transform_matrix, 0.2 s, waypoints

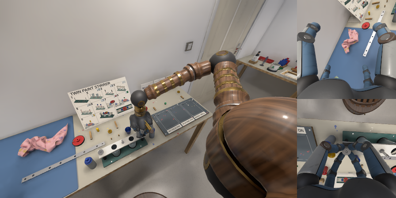R 473 -192 117, -3 0 -100, 66 75 -2, 22, tips 0 -21 178, 21 -1 178, 0 21 178, -21 0 178. L 556 536 309, 66 -53 -54, -56 -82 12, 195, tips 0 110 179, 110 0 179, 0 -110 179, -110 0 179. Base. Camera 107 -38 771, 64 -35 -68, -48 -88 0
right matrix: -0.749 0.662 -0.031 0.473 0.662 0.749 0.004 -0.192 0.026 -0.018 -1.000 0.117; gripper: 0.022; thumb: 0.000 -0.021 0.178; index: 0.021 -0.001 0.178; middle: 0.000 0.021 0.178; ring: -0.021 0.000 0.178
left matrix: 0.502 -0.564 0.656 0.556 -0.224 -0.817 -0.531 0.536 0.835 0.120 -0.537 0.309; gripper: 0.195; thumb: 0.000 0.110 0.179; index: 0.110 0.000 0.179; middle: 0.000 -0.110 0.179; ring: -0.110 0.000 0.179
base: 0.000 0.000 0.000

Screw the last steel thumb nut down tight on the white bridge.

right matrix: -0.423 0.906 -0.033 0.473 0.906 0.423 0.008 -0.191 0.022 -0.027 -0.999 0.117; gripper: 0.007; thumb: 0.000 -0.011 0.172; index: 0.005 -0.001 0.169; middle: 0.000 0.006 0.170; ring: -0.007 0.000 0.171
left matrix: 0.502 -0.564 0.656 0.556 -0.224 -0.817 -0.531 0.537 0.836 0.120 -0.536 0.310
